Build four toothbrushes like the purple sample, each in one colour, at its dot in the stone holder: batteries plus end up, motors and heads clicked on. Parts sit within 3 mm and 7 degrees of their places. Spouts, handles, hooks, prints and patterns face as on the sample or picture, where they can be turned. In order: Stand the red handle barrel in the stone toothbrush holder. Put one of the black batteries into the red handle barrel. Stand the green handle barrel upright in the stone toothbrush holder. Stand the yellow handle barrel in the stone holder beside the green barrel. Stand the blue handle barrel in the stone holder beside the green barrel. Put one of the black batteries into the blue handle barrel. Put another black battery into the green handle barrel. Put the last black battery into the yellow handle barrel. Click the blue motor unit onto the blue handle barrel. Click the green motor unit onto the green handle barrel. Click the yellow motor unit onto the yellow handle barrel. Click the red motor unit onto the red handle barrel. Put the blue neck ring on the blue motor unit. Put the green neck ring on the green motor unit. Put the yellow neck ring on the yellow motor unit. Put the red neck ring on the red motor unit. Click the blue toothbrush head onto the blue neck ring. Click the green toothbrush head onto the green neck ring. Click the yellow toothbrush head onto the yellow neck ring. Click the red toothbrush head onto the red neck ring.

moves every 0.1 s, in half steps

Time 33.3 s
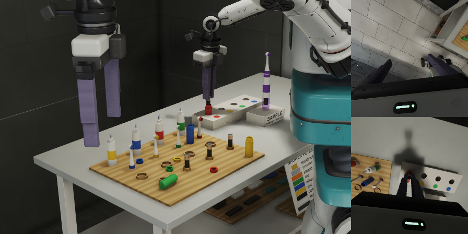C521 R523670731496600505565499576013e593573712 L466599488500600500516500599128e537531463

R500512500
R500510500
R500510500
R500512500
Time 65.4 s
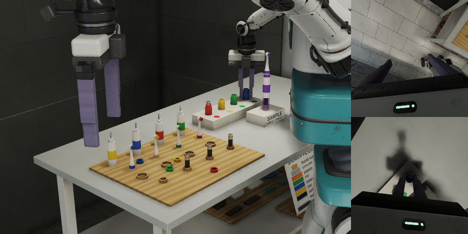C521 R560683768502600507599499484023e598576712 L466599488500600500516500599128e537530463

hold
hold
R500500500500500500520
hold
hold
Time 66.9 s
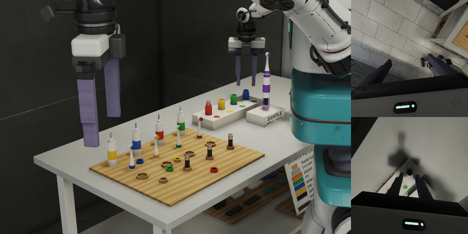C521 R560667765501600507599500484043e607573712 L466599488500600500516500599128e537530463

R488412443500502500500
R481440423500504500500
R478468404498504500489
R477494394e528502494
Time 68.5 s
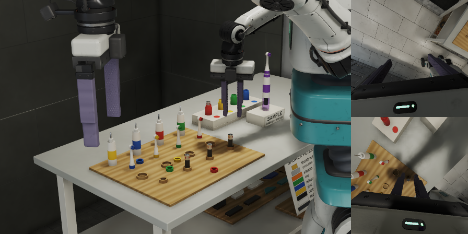C521 R539668678502600507597500476032e599574712 L466599488500600500516500599128e537530463

R486552441500502502500e430512498
R492546469500502500500e454518495
R499534490e478512497
R500518500
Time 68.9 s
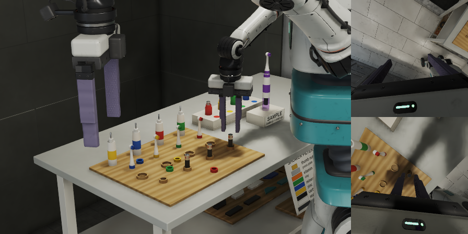C521 R538677672502600507597500475032e588577712 L466599488500600500516500599128e537530463

hold
hold
hold
hold
R500510500498500500500
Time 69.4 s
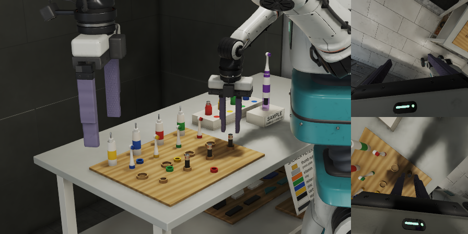C521 R538677672502600507597500475032e588577712 L466599488500600500516500599128e537530463

R500520500
R500522500
R500518500
R500510500
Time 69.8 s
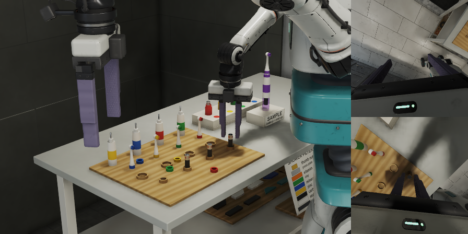C521 R538682672502600506597500475032e586578711 L466599488500600500516500599128e537530463

R500504500
hold
R500500500500500500468
hold
hold
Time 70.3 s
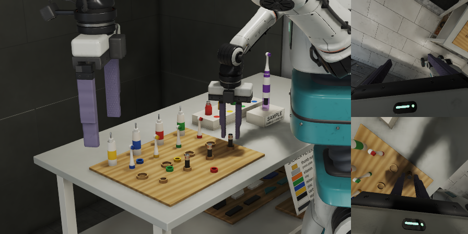C521 R538682672502600506597500475029e586578711 L466599488500600500516500599128e537530463

hold
hold
hold
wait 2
R500484500
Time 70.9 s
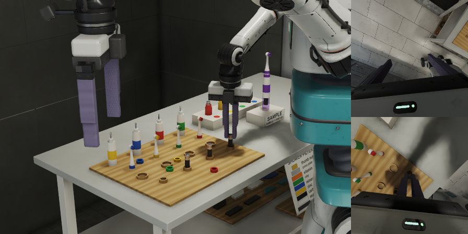C521 R538681672502600506597500475013e586578711 L466599488500600500516500599128e537530463

R502466504
R505448518
R510436539
R514444565500498500500
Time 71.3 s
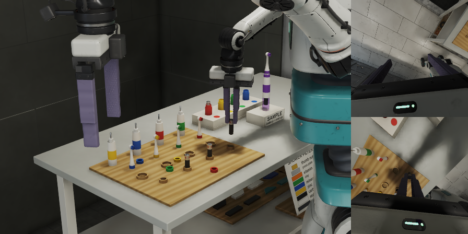C521 R539669678501600506597500475013e595575712 L466599488500600500516500599128e537530463

R521460585500496500500
R524472596
R524478600500498498500
R524484600502496498500
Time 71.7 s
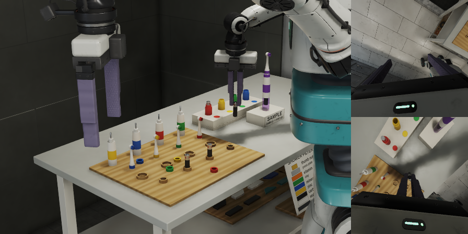C521 R544663699502600506597500477013e611572711 L466599488500600500516500599128e537530463

R524486600502496500500
R524484600e539500490
R524484600500498500500e528502494
R522484602500496500500e518502497
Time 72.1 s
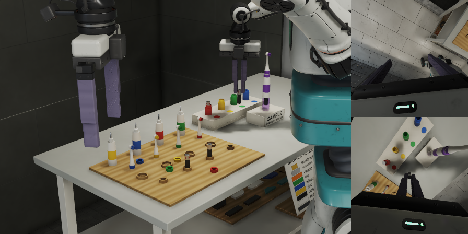C521 R550660721501600505598500480013e620571709 L466599488500600500516500599128e537531463

R522484602502496500500e510500497
R524484600502496500500e502500498
R522484600502496500500e494500502
R522484600e486502505
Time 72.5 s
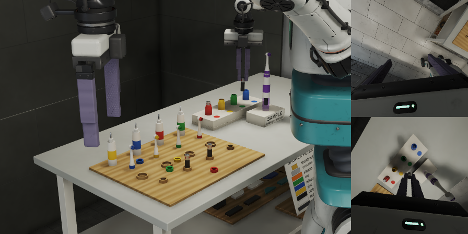C521 R555657743501600505598500482013e621571708 L466599488500600500516500599128e537531463

R522486600502496498500e478502507
R524494598e467502508
R522506594502498500500e461500510
R518526571502498500500e459502508
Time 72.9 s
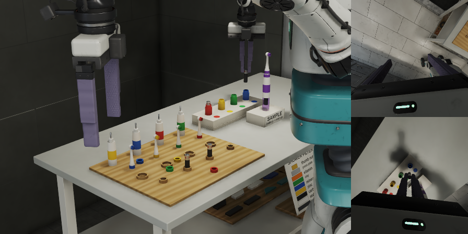C521 R560656764501600505599500484013e614572710 L466599488500600500516500599128e537530463

R511540545e466504506
R505540522
R502528508
R500514500
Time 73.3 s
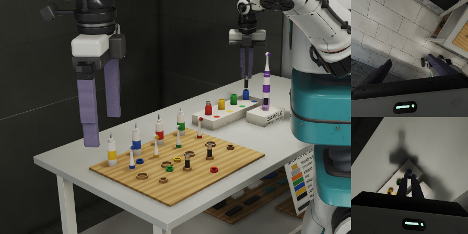C521 R561664768501600506599500485013e608572711 L466599488500600500516500599128e537530463

hold
hold
R500500500
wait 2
R500502500
R498506500
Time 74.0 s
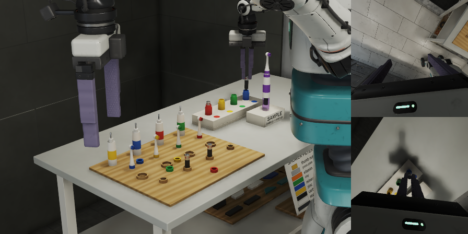C521 R561664768501600506599500485013e608573712 L466599488500600500516500599128e537530463

R498510500
R498510500
R500510500
R500510500
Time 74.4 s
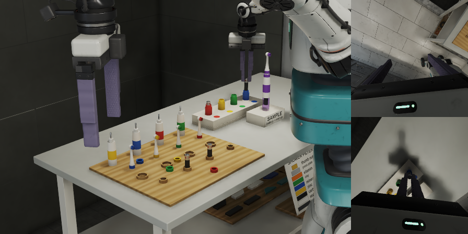C521 R560667768501600506599500484013e607573712 L466599488500600500516500599128e537530463

R500512500
R500512498
R500510500
R500510500
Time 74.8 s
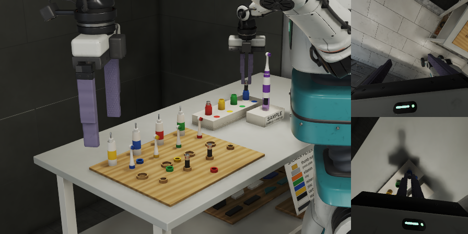C521 R560669768501600506599500485013e606573712 L466599488500600500516500599128e537530463

R500512500
R500512500
R500510500
R500510500
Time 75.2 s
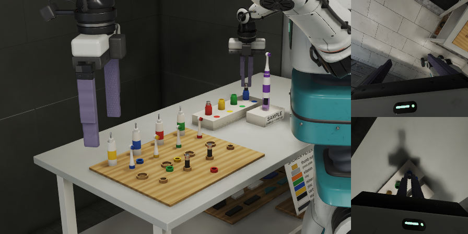C521 R560672768501600506599500485013e605573712 L466599488500600500516500599128e537530463

R500510500
R500512500
R500512500
R500510500
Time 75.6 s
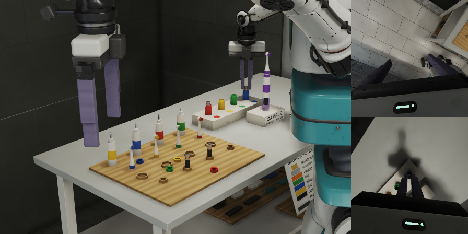C521 R560674768501600506599500485013e603574712 L466599488500600500516500599128e537530463

R500508500
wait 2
R500500500
hold
R500500500500500500519
hold
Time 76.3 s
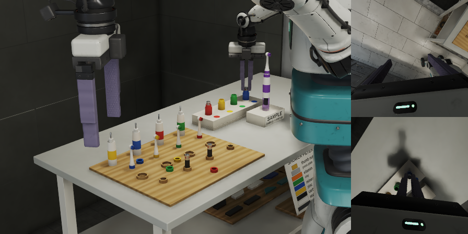C521 R560675768501600506599500485013e603574712 L466599488500600500516500599128e537530463

hold
hold
hold
hold
R500484500
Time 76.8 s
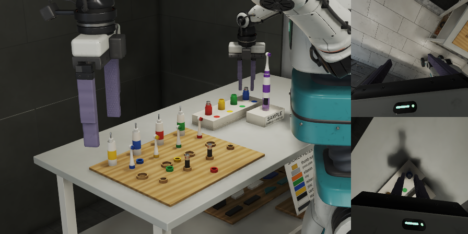C521 R560675768501600506599500485032e603574712 L466599488500600500516500599128e537530463

R498462496
R493436480500498500500
R487424459500496500500
R478436433500496500500
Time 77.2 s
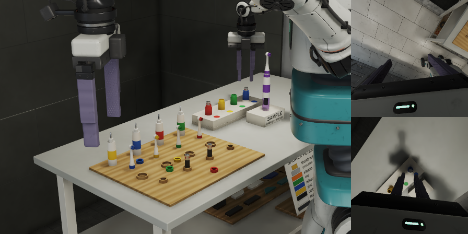C521 R559663763501600506599500486032e611572711 L466599488500600500516500599128e537530463

R470460410500496500500e541498491
R464486400500494500500e526502494
R462502395498494500500e512502497
R465510394498494500500e500500498
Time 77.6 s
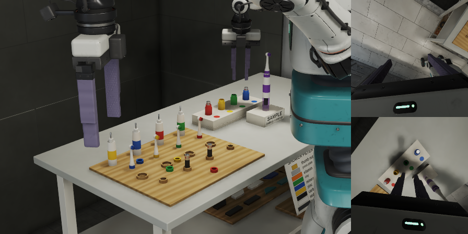C521 R551658742500600507600500490032e618572709 L466599488500600500516500599128e537531463

R465512394498494500500e492500502
R465510394498494500500e484500503
R464510396498494500500e476502506
R464510396498494500500e465502508
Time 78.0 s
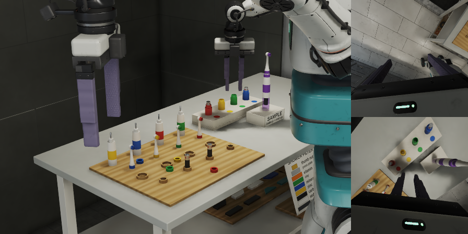C521 R543660719501600507600500495032e615572710 L466599488500600500516500599128e537531463

R462510395498494500500e457502507
R462510395498494500500
R464510396500494500500
R464510396500494500500
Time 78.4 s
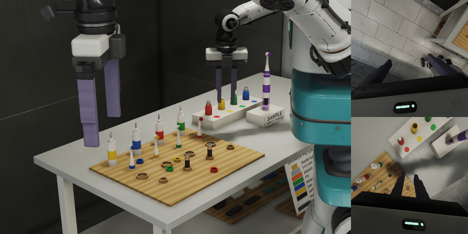C521 R535662696500600507600500499032e604573712 L466599488500600500516500599128e537530463

R464510396498494502500e422508503
R464510396498494502500e414504497
R462510395500494500500
R464516396500496500500
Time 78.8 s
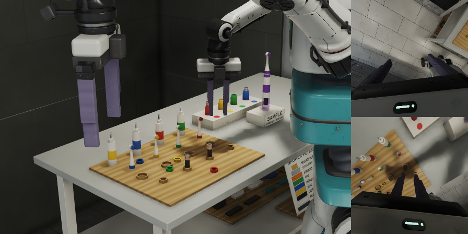C521 R527664673500600508600500504032e584574711 L466599488500600500516500599128e537530463

R466524400498496500500
R471538418498496500500
R478548440498496502500
R490546467
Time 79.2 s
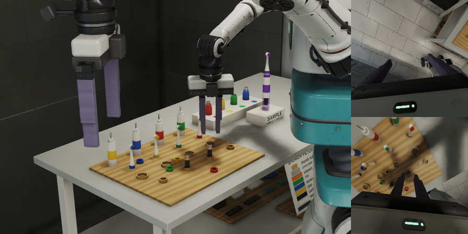C521 R521672655500600507600500507032e565580705 L466599488500600500516500599128e537530463

R499534490
R500516500
hold
R498500500500500500500
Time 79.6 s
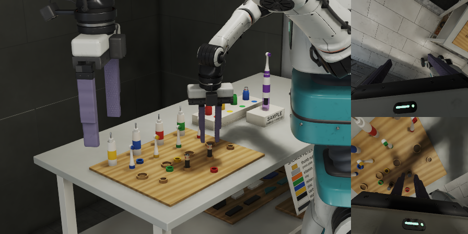C521 R521677654499600507600500507032e564582704 L466599488500600500516500599128e537530463

hold
R500500500
hold
hold
R500510502
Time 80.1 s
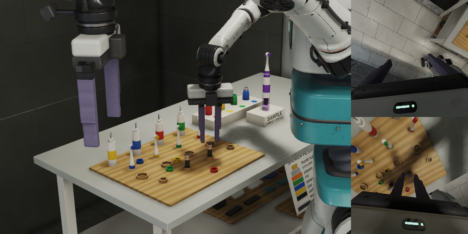C521 R521677654499600507600500507032e564582704 L466599488500600500516500599128e537530463

R502522502
R502524502
R500520502
hold
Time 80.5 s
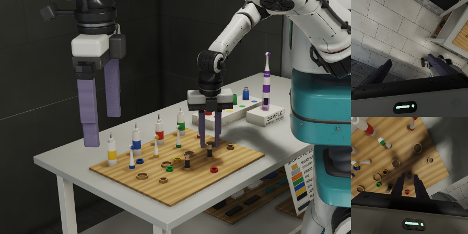C521 R521682654500600507600500507032e563584704 L466599488500600500516500599128e537530463

hold
hold
R500500500500500500468
hold
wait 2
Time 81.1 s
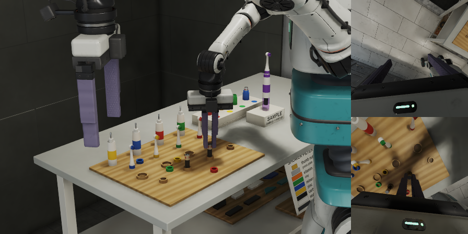C521 R521682654500600507600500507013e563584704 L466599488500600500516500599128e537530463

hold
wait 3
R500484500
R502466502
R507456520
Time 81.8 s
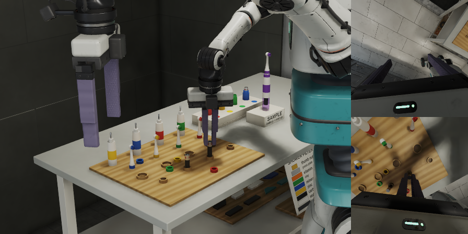C521 R521678654499600507600500507013e564582704 L466599488500600500516500599128e537530463

R511454545e547466525
R519462573500498500500
R524470596
R528478604500498500500
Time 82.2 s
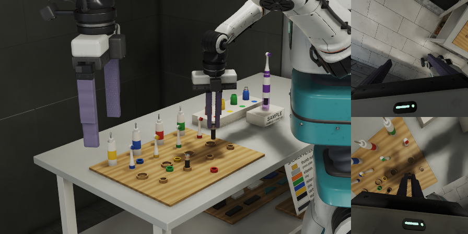C521 R525670669499600507600500508013e579576710 L466599488500600500516500599128e537530463

R527482606500496500500
R527484606502496498500
R527484606502496498500
R527484606
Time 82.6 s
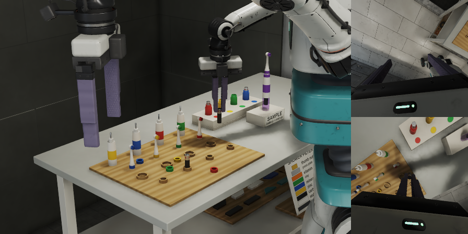C521 R531666692499600506599500511013e598574712 L466599488500600500516500599128e537530463

R527482606500496500500
R529484606502496500500
R527484606502496500500
R527484606502496500500
